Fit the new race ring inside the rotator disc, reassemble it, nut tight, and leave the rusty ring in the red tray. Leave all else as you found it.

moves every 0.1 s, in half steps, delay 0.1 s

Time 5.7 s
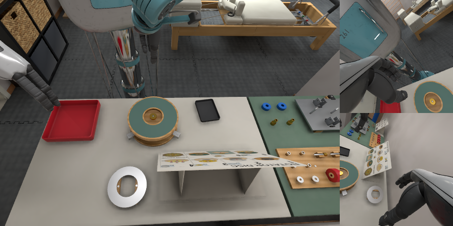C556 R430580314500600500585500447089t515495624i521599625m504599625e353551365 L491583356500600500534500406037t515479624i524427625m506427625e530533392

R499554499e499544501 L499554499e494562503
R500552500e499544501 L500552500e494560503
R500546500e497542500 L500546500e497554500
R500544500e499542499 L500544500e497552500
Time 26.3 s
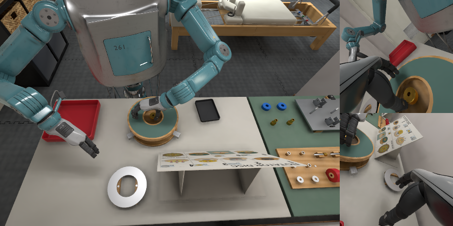C556 R430651313500600500585500447089t515495624i521599625m504599625e349618362 L482661353478597498597522507067t507496623i523414625m506414625e559623409

Lt510500501
Lt510496501
L497500503t506493501
Lt503491501
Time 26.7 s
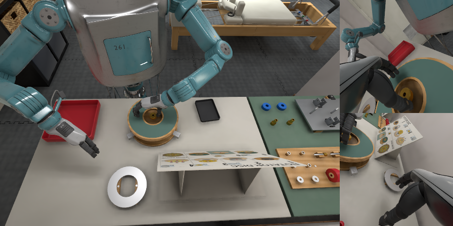C556 R430651313500600500585500447089t515495624i521599625m504599625e349618362 L483662355478598498597522507073t516502624i523414625m506414625e560623411

Lt501490501
Lt499489500
Lt498488500
Lt497487500
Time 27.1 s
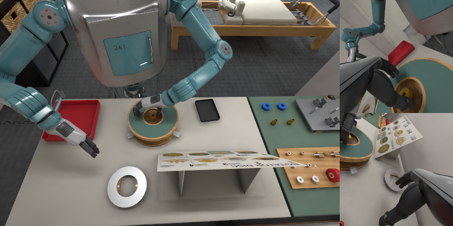C556 R430651313500600500585500447089t515495624i521599625m504599625e349618362 L483662356478598498597522508070t519499624i523414625m506414625e560623411

L499498499t496497500i500506500m500506500
L506492500t496499500i500512500m500511500
L513490499499522496500i500512500m500512500
L518490499499562487500t499494501i500499500m500499500
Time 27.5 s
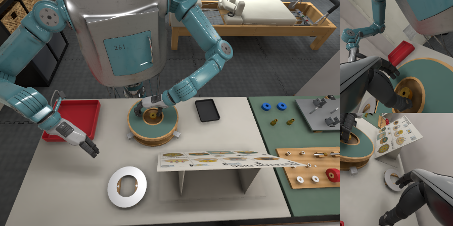C556 R430651313500600500585500447089t515495624i521599625m504599625e349618362 L484661356478598499597522506062t516498624i524422625m506421625e561623411

L520496497496594482500t500481500i500503500m500503499
L518502502495606480500t501471497i499508498m500507497
L514504503490608482500t500498500i500505500m500505500e423454421
L506502503487608481500t500503500i500502500m500503501e423454433
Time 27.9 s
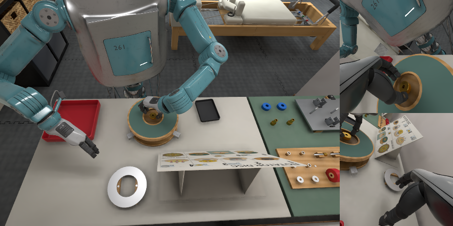C556 R430651313500600500585500447089t515495624i521599625m504599625e349618362 L488660356489599505588512453042t515482624i523426625m506426624e551617398

L500500503487608487500t499503501i501499501m500499502e427446440
L499500501493608493500t500491499i500502500m500502500e430440448
L501498499496606496500t501479496i499508498m500507497
L500498500499606499500t500497500i500499500m501500500
